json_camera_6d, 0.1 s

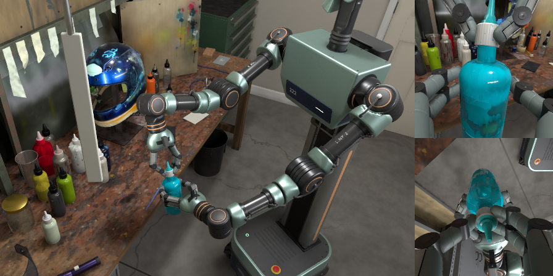R -130 110 1198, 19 91 37, 81 -35 47, 14, tips 0 -15 144, 12 16 146, -12 16 146. L -120 166 1226, -67 -38 64, 75 -38 55, 55, tips 0 37 145, 12 -34 146, -12 -34 146. Camera 1845, 7 -78 -62
{"right": {"position": [-0.130, 0.110, 1.198], "rotation": [-0.558, -0.208, 0.803, 0.808, -0.354, 0.471], "gripper": 0.014, "thumb": [0.000, -0.015, 0.144], "index": [0.012, 0.016, 0.146], "middle": [-0.012, 0.016, 0.146]}, "left": {"position": [-0.120, 0.166, 1.226], "rotation": [-0.031, -0.844, -0.535, 0.745, -0.376, 0.551], "gripper": 0.055, "thumb": [0.000, 0.037, 0.145], "index": [0.012, -0.034, 0.146], "middle": [-0.012, -0.034, 0.146]}}

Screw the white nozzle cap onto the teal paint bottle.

{"right": {"position": [-0.129, 0.111, 1.198], "rotation": [-0.561, -0.225, 0.797, 0.809, -0.353, 0.470], "gripper": 0.000, "thumb": [0.000, 0.014, 0.128], "index": [0.012, -0.010, 0.133], "middle": [-0.012, -0.011, 0.133]}, "left": {"position": [-0.120, 0.166, 1.226], "rotation": [-0.032, -0.845, -0.534, 0.745, -0.376, 0.551], "gripper": 0.040, "thumb": [0.000, 0.009, 0.137], "index": [0.012, -0.012, 0.141], "middle": [-0.012, -0.012, 0.141]}}
